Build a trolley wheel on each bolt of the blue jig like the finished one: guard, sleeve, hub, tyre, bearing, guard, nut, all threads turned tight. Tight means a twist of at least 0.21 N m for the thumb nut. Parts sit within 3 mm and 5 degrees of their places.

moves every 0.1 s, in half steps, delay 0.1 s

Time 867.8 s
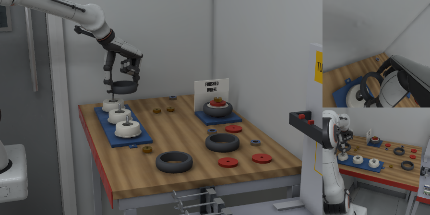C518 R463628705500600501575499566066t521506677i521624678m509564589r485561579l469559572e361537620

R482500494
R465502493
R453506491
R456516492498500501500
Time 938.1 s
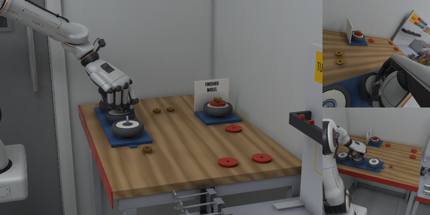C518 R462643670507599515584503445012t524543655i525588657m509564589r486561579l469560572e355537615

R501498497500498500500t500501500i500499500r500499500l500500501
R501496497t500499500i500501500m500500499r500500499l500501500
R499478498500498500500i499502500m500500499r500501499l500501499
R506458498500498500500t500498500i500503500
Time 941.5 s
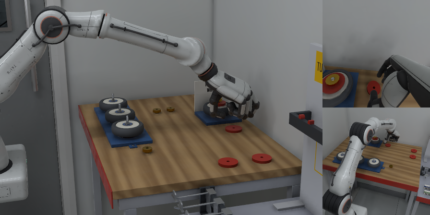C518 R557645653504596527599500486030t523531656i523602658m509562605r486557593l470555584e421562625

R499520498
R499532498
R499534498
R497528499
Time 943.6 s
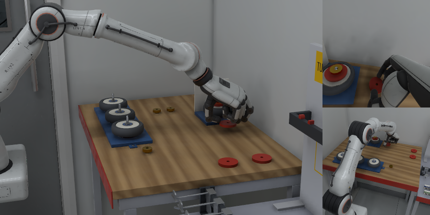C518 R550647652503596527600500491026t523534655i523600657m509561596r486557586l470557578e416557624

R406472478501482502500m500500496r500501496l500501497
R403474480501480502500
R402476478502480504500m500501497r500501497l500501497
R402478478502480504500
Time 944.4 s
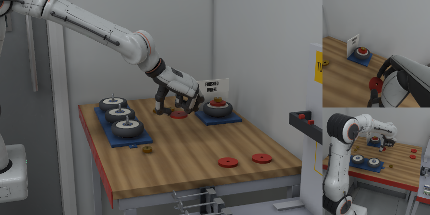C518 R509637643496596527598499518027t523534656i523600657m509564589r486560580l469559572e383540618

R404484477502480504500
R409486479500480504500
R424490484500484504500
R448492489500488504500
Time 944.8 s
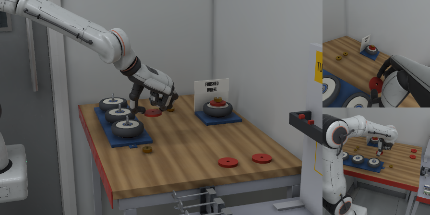C518 R488634638493596526595499531027t523534656i523600657m509564589r486560579l469559572e368537618

R469496493
R488498496
R497500499501498502500
hold
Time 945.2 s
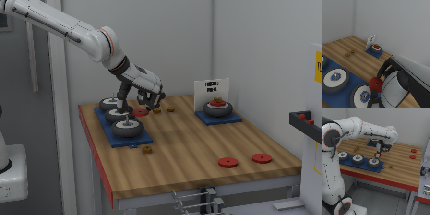C518 R481633637490596526593500536027t523534656i523600657m509564589r486560579l469559572e362537618

hold
R499498498
hold
hold
R499498498
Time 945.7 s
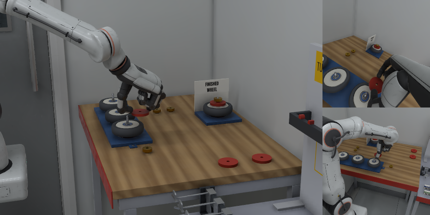C518 R481633636490596526593500537027t523534656i523600657m509564589r486560579l469559572e363537618

hold
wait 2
R484500502
R466502506499500498500
R454502508
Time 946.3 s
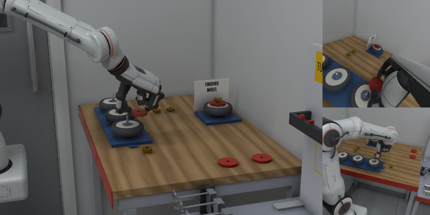C518 R479633637490596526593500537027t523534656i523600657m509564589r486560579l469559572e362537618

R454502508501500497500
R468504507
R484506502
R494506500
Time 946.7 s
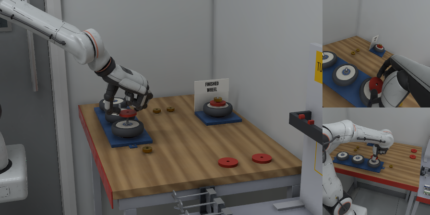C518 R471634638492596526593498537027t523534656i523600657m509564589r486560579l469559572e353537620

R498508501
R500516500
R500526500
R499528498
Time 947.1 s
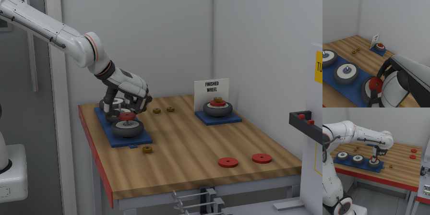C518 R470637638491596526593498537027t523534656i523600657m509564589r486560579l469559572e353537620

R499524498
R499512498
hold
hold
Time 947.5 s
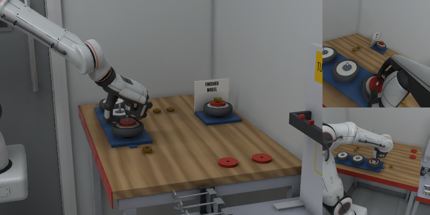C518 R470641638491596526593499537027t523534656i523600657m509564589r486560579l469559572e356537619

R498500501500502500500t501509497i501492498r500501500
R500496500t500503499i500497499
R508482492500502500500t500499500i500501500r500499500
R523470482t500498500r500499500
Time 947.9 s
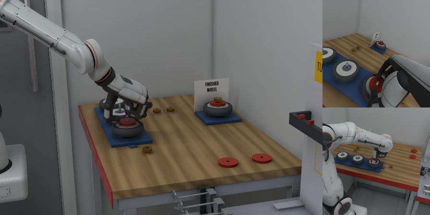C518 R471641638491596526593499536027t523534655i523600657m509564589r486560580l469559572e355537619

R549472462t500497500i500503500
R577484444t499497502i499503502m500499503r500499502l500499502
R590496435t499498501i499502501m500499508r500499505l501498505
R591502432500502500500m500499508r500499505l500498504
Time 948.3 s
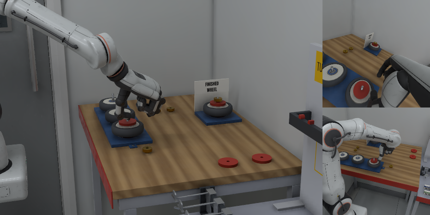C518 R483636629491596526593499536031t523531656i523603658m509563591r486559581l469558573e364537618

R587506433m500500509r500499509l501498507
R587508433t500501500m500500508l500499505
R590512435499502498500m500499507r500499506l501500504
R589514433r500500503l501500502
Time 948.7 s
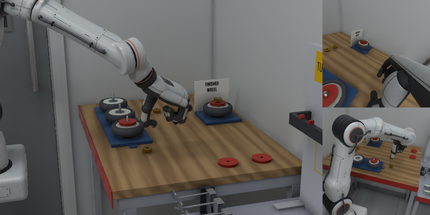C518 R503637614490596526594500535031t522531657i523603658m509562602r486557590l469556581e385541611

R589514433499502498500r500500503l501500502
R587514433l500500502
R588516435l500500502
R588516435499504498500l500499502
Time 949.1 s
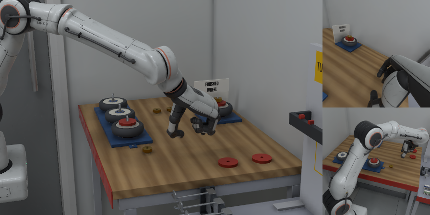C518 R522641600490596526594501535030t522531657i523603658m509562605r486557594l469556583e404551602

R584516437l501499501
R578516444
R560512456
R538506471
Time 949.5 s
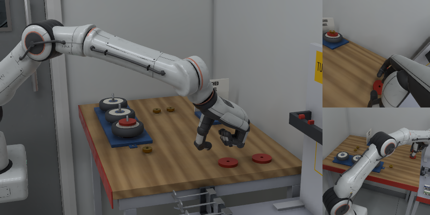C518 R540645587489596527594501534030t522531657i523603658m509562605r486557594l470555585e421567593

R519500488
hold
hold
hold
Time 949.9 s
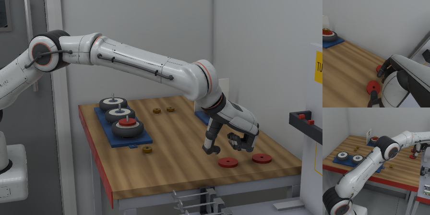C518 R544646584490596527594500533030t522531657i523603658m509562605r486557594l470555585e426574591

hold
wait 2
R499496503
hold
hold
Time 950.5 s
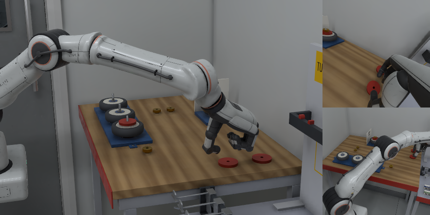C518 R544645584491596526594500533030t522531657i523603658m509562605r486557594l470555585e426573591

hold
R496510502
R496520500
R497530499
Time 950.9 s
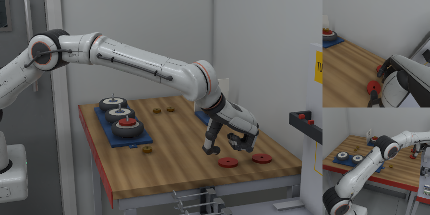C518 R544647584491596526594500533030t522531657i523603658m509562605r486557594l470555585e426573591

R498530501
R498528501
R498516501
hold
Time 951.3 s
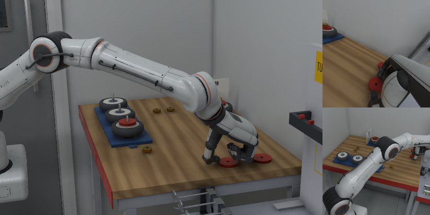C518 R544653584491596526594500533030t522531657i523603658m509562605r486557594l470555585e427575591

hold
R498498501i500499500
hold
Rt501502498i501497498
Rt501500499i501495498
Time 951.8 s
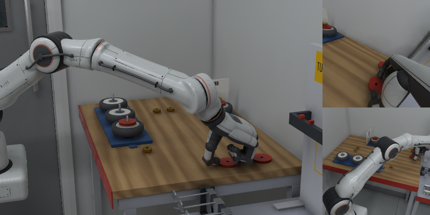C518 R544654584491596526594500533030t522531657i523602658m509562605r486557594l470555585e427575590

Ri500499500
Rt500503500i500498500m500500499r500500499l500500499
R497494503t500506500i500498500m500500496r500500496l500501497
R492480508t500505499m500500495l501500496
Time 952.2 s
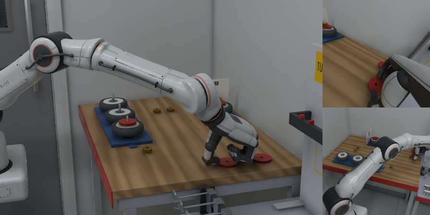C518 R544654584491596526594500533028t523531656i523600657m509562605r486557594l470555584e427575590

R483464516500498500500i500496499m500500495r500500496l501501496
R461454538500496500500i501495498m500500495r500500496l501501496
R441454561498494501500t500505499i501494498m500500496r500500496
R429460573498494501500m500500496r500501496l500501497
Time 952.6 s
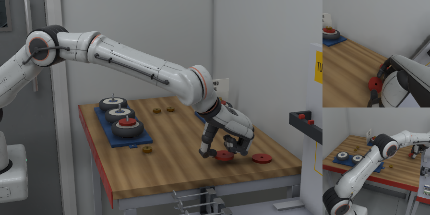C518 R540648588491596526594500534028t523532656i523601658m509562599r486557588l470556579e422569593

R426468576500494500500t501507498i501493498m500501496r499501497l500501497
R424476577501492502500
R424478577501492502500t500508497i501492497m500501497r499501497l500501497
R425480579501492502500
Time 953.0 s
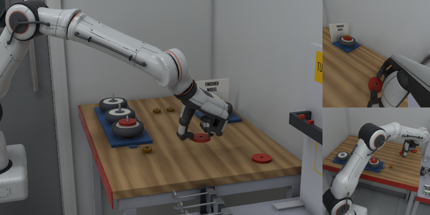C518 R525641604490596525592499538028t523532656i523600657m509563593r486558584l470558576e408553602

R424482577501492502500t500509497m500501497r500501497l500501498
R424484577501492502500
R422486578501492502500m500501498r500502498l500501499
R423486580502492504500
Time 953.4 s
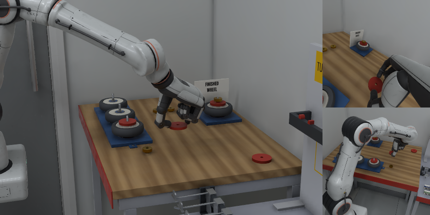C518 R508638621489596524590499543029t523532656i523600657m509564590r486559581l469559573e393544610

R425486579502492504500
R424488577501492502500
R424488577501494502500
R424490577501494502500
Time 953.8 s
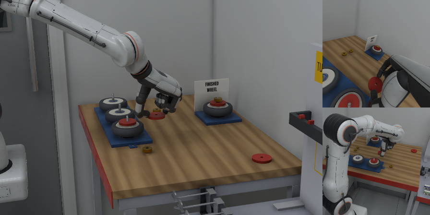C518 R492635638488596524588499548029t523532656i523600657m509564589r486560580l469560573e378539616

R426490576501492502500
R427490576501492502500
R431492570501494502500
R448494552503494501500
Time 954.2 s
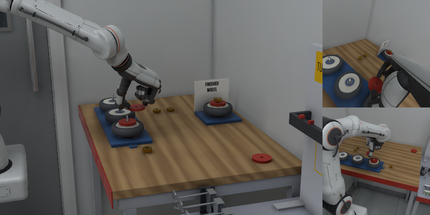C518 R476634654486596523586500552029t523532656i523600657m509564589r486560580l469560573e362537619

R468496533
R485498515
hold
R500498500
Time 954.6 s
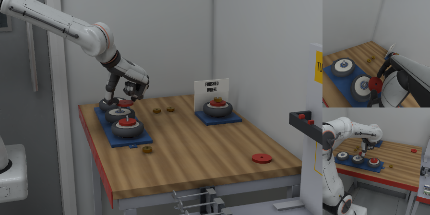C518 R467633663486596523584500554029t523532656i523600657m509564589r486560580l469560573e355537618

hold
R498498501
R489500515
R478500531
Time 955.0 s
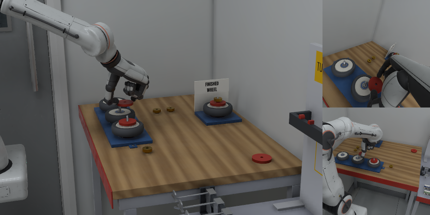C518 R467633663485596523584500554029t523532656i523600657m509564589r486560580l469560573e355537618

R473502535501500497500
R476504532
R485506517
R495508504
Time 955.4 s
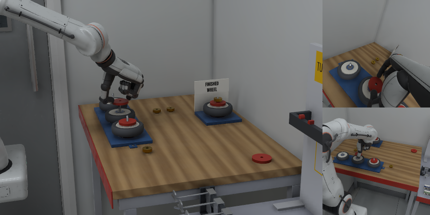C518 R462634670486596524584499554029t523532656i523600657m509564589r486560580l469560573e351537617

R499514498
R499522498
R500526500
R500528500
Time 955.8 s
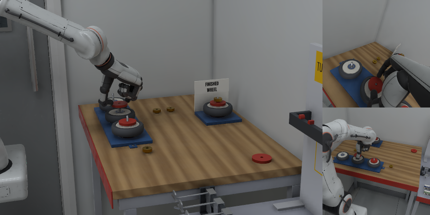C518 R462637670486596524584499554029t523532656i523600657m509564589r486560580l469560573e352537617

R499518498
hold
hold
hold
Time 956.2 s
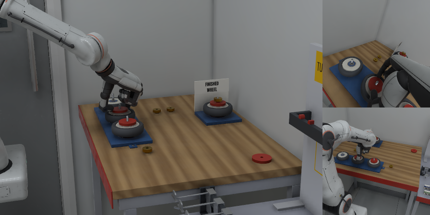C518 R462641670486596524584499554029t523532656i523600657m509564589r486560580l469560573e354537618

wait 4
R499500498500502500500t500504499i501496499
R501496497500504500500t500501500i500499500
R506480493500504500500t500500501i500500501
R518466486500506500500
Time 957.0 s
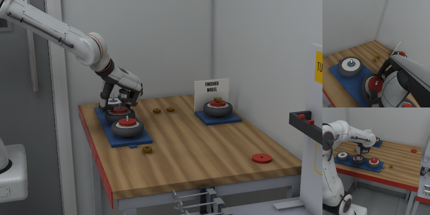C518 R462641670487596524585499553029t523532656i523601658m509564589r486560580l469560573e354537618

R544464465500512500500t500499500m500499502r500499501l500499501
R570474445500520500500i500501500m500499507r500499502l501497504
R583484435500522500500m500499508r500498509l502496506
R585492434500524500500t500499500i500501500m500500509r500499507l500499506
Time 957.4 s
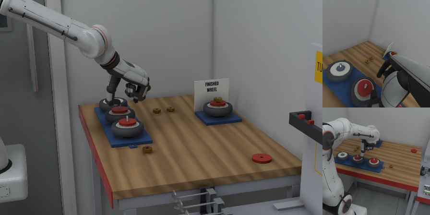C518 R471634663489596526590499545029t523532656i523601658m509563592r486559581l469558574e356537618

R585498434500524500500i500501500m500500508l500499504
R585502434497524499500m500499507r500500503l500500502
R585506434497524499500r500500503l501500502
R587508433499524498500r500500503l501500502
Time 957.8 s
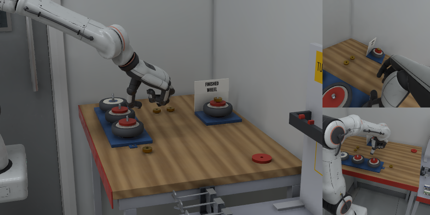C518 R490633649492596527596500529030t523531656i523602658m509563603r486558589l469556580e369537619

R585508434499524498500r500500503l501500502
R583508435497524497500m500500501l500500502
R585510434497524497500r500499502l500500502
R583512435499524498500
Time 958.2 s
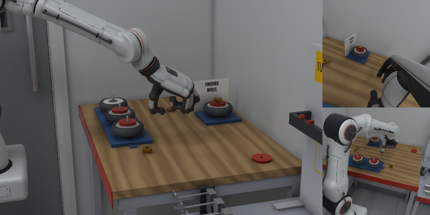C518 R510635635497596528599500511030t523531656i523602658m509562605r486558592l469556583e383540617

R585512434499524498500
R585512434498524496500
R586514436498524496500
R586514436497524499500
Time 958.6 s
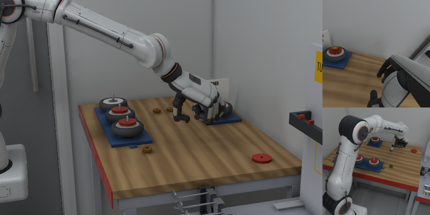C518 R528638621501596528600501494030t523531656i523602658m509562606r486557594l469556584e397546613

R586514436497524499500
R583514435498524496500
R583514435498524496500
R584514437498524496500
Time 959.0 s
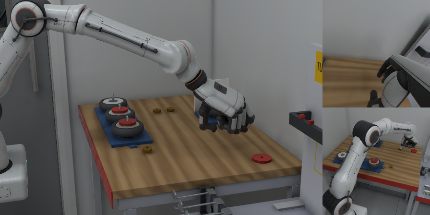C518 R547641607505596528597502477030t523531656i523602658m509562606r486557594l469556584e412555609

R581516440497524497500
R575516445497522497500
R559512458498518496500
R537506474498512496500
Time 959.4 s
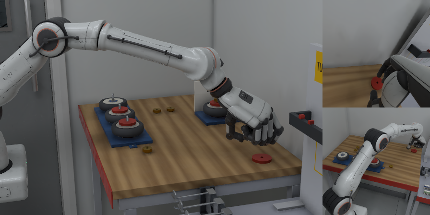C518 R565644594509596526592502462030t523531656i523602658m509562606r486557594l469556584e427569605

R517500489
hold
R500498500
hold
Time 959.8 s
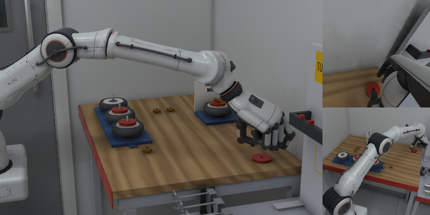C518 R571646590511596525590501457030t523531656i523602658m509562606r486557594l469556584e430575604

R498498501
R496498502
R491502504
R486506504
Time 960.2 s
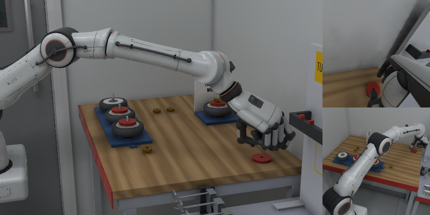C518 R571646590512596525590500457030t523531656i523602658m509562606r486557594l469556584e430574604

R488514503
R496520502
R498524501
R498522501
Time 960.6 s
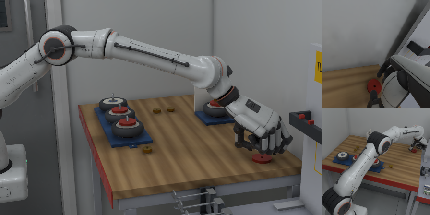C518 R569650590512596525590500457030t523531656i523602658m509562606r486557594l469556584e429573604

R498518501
R498514501
R498506501
hold
